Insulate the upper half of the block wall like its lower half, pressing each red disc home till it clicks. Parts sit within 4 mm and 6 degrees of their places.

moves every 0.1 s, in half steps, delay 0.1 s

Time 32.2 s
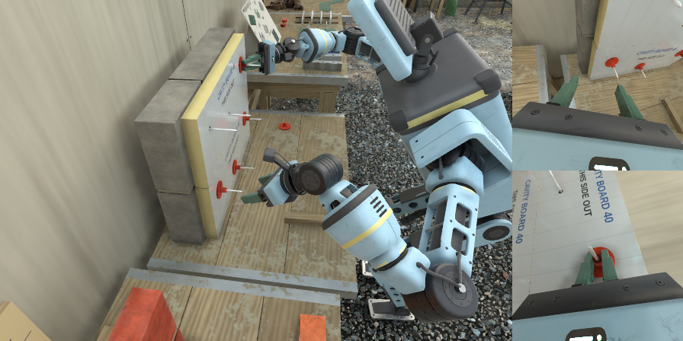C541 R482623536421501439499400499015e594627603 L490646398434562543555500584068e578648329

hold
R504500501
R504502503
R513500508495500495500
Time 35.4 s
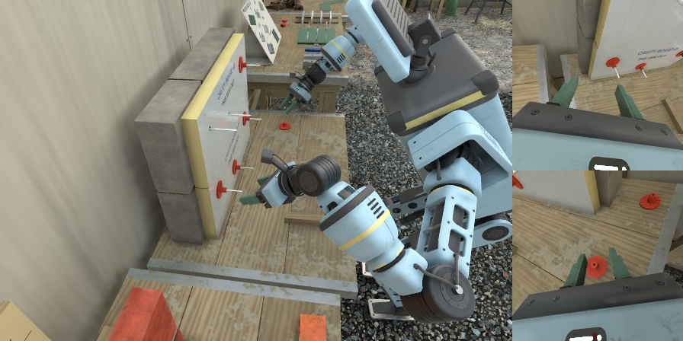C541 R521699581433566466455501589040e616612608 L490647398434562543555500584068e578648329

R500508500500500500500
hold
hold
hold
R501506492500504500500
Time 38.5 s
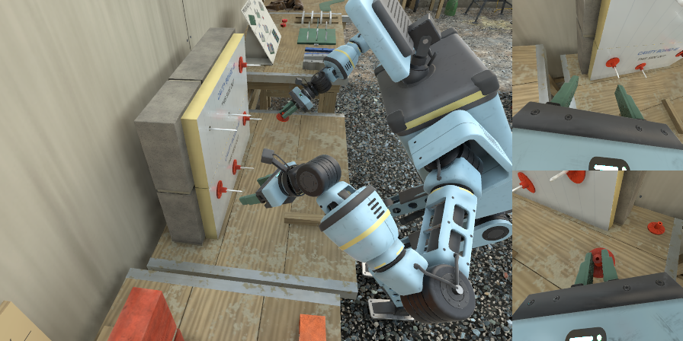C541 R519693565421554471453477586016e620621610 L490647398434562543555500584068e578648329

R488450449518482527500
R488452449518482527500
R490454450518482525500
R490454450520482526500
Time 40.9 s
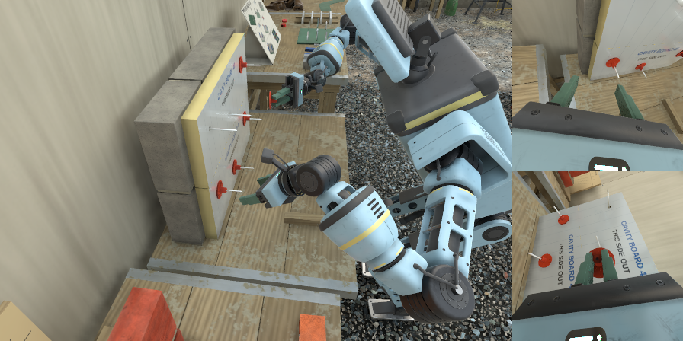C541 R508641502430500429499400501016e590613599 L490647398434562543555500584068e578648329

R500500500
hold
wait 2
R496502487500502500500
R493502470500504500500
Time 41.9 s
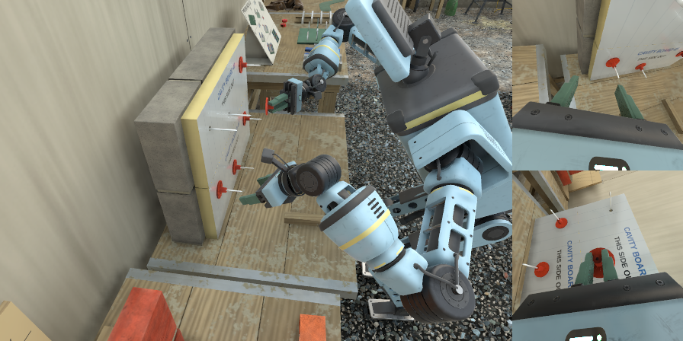C541 R505641489427500432499400501016e579607590 L490647398434562543555500584068e578648329

R467504440502508500500e445524451
R463502464e465524468
R470498485e482520485
R478500499e494516499
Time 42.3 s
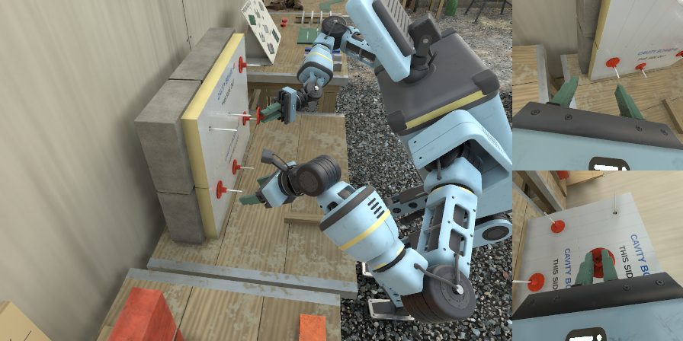C541 R497642478423501436499400500016e568611579 L490647398434562543555500584068e578648329

R483498503e498512502
R483500503e498512502
R482502501e494514497
R480500501e494514497
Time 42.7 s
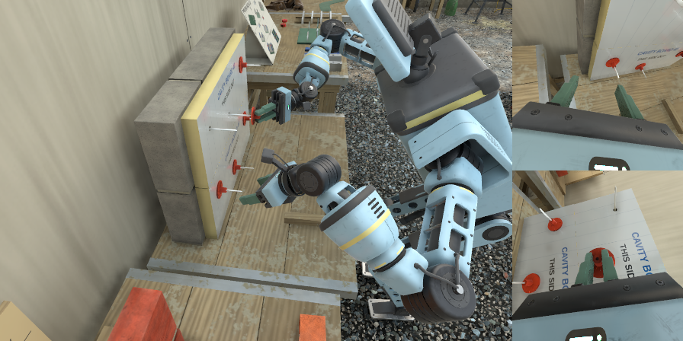C541 R493642478424501436499400500016e567614579 L490647398434562543555500584068e578648329

R467498503e492528499
R453500505e491552503
R439500502e486574496
R428500505e487600494
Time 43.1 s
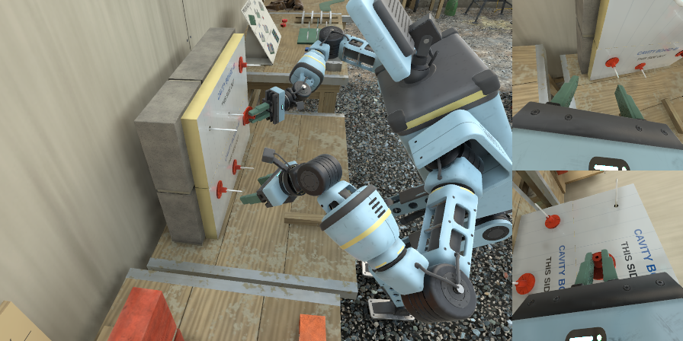C541 R489642478425501434499400499016e566620579 L491647399434562543555500584068e578648329

R425500510e490596488
R486508496500500498500e500500500 L486508498 B500500500
Re497470495
hold
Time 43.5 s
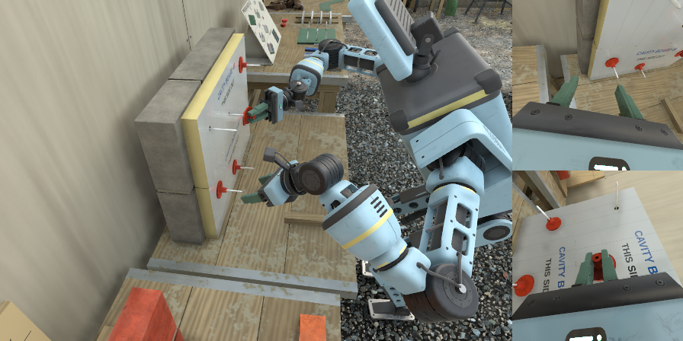C541 R488642478427502432499400499015e567632581 L490646398434562543555500584068e578648329

hold
hold
R486508498 L496504497
R488508498
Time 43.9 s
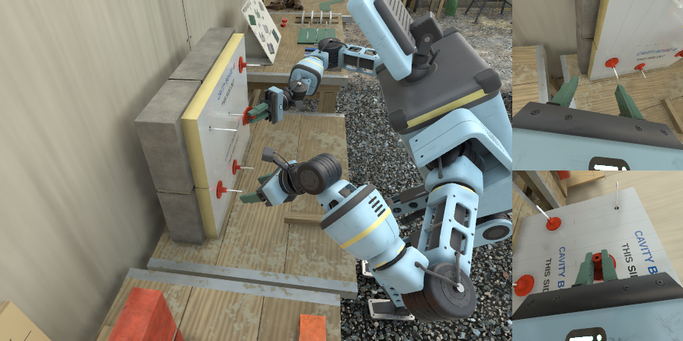C541 R488642478427501432499400499015e567631581 L490646399434562543555500584068e578648330

R490508498
R492506501
R494506501
R496504501
hold
R500504500
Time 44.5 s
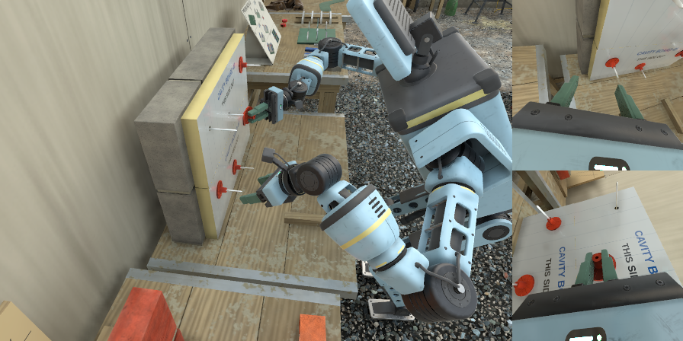C541 R488642478427502432499400499015e567631582 L490646398434562543555500584068e578647329

R506504499
R516504499e503486505
R537504496e505476505
R555504497e511470510
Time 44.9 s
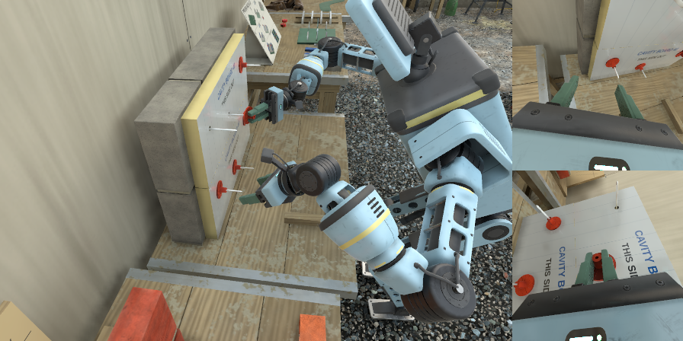C541 R488642478426502432499400499015e567630582 L490647398434562543555500584068e578648329

R547498520e524472526
R529500537e531478531
R516500549e537484534
R512498553e539486535
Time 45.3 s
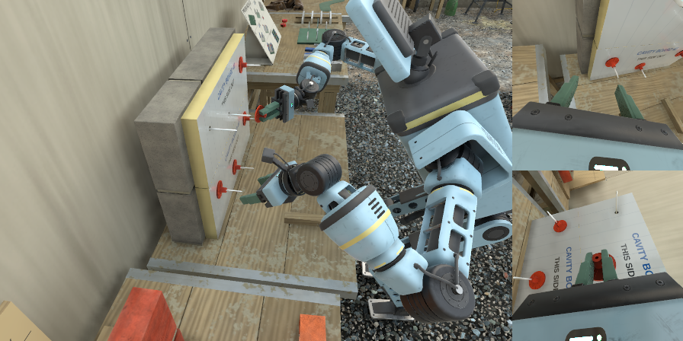C541 R498643481426502433498400499015e571624586 L490647398434562543555500584068e578648330

R511500548e537490532
R510500540e532496525
R505500529 Le500500500
R503500519
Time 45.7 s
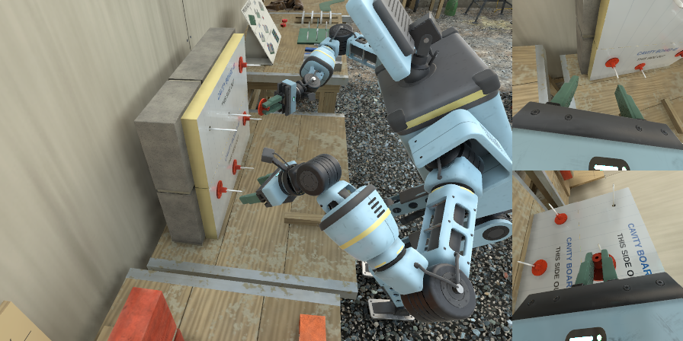C541 R500642492426502432498400499015e579622593 L490646398434562543555500584068e578647329

R501502508
hold
R500500500
hold
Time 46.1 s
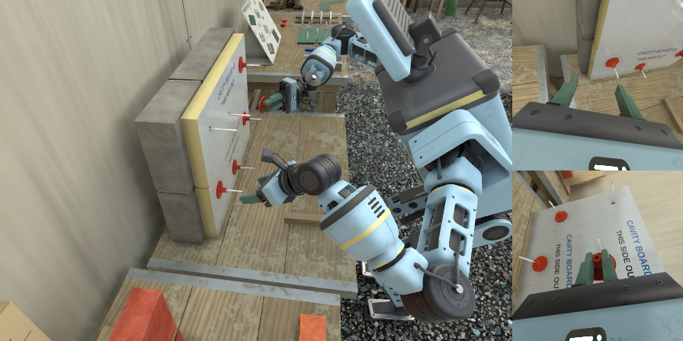C541 R501642494426502432498400499015e581623595 L490646398434562543555500584068e578648329

hold
R502500502 B500500501
R501500506 B500500502
R500500510 B500500504
R502500512500502500500 B499501506
R503500517500504500500 B499501508
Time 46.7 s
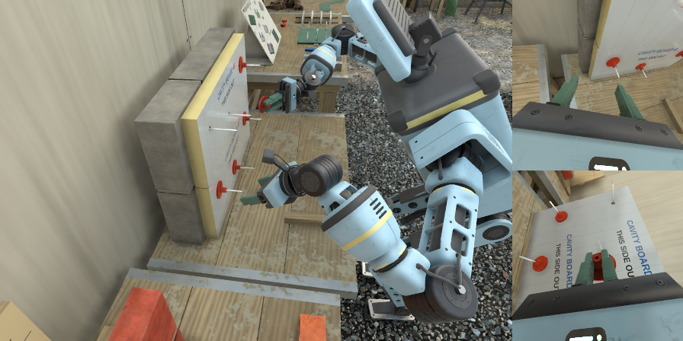C541 R501642495427502432498400499015e582623595 L490646397434562543554500584068e579648329

R503500519500504500500 B499501509
R504500523500504500500 B499501511
R504500527500506500500 B499501512
R505500531500506500500 B499501514
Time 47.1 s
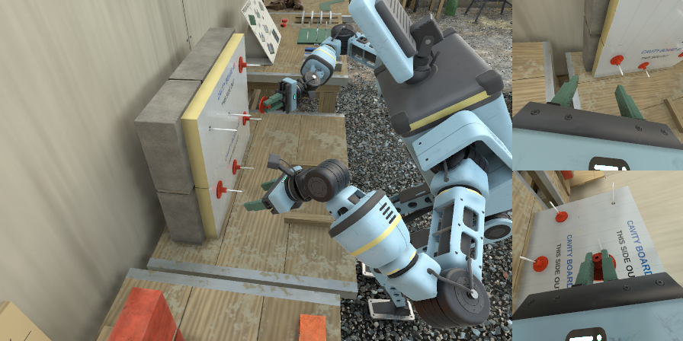C541 R501642494427502432498400499015e581623595 L493646392433562541552500586068e583648327

R505500533500506500500 B499501515
R506500535500506500500 B499501516
R506500537500508500500 B499501517
R506500541500508500500 B498501519
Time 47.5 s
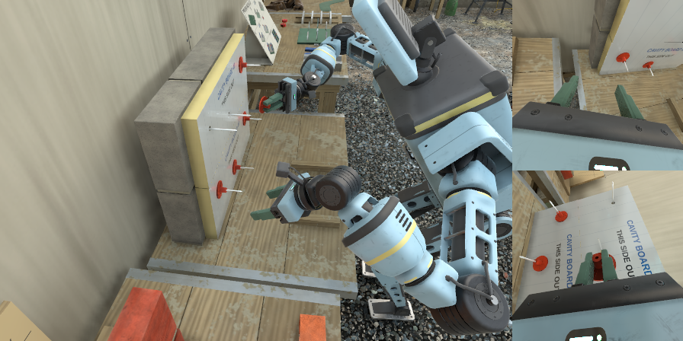C541 R501642495426502432498400499015e581623596 L497646385431562537548500588068e589648324

R507500544500508500500 B498502520
R509500544500508500500 B498502521
R507500546500508502500 B498502522
R509500548500508500500e541512523 B498502523
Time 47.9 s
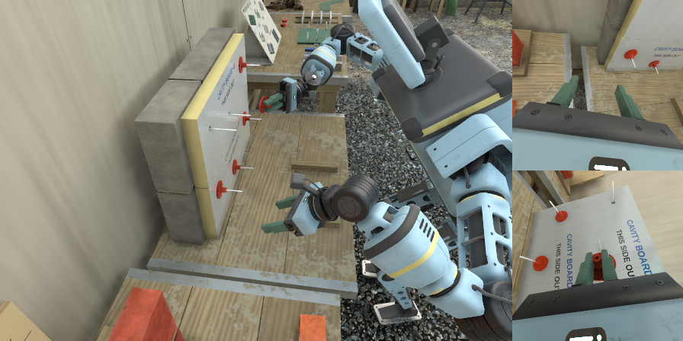C541 R501642494426502432498400499015e581623596 L503646375429562533542500591068e598648320

R510500550500510500500e545514525 B498502523
R508500552500510500500 B498502523
R508500552500510500500 B498502524
R508500552500510500500 B498501524
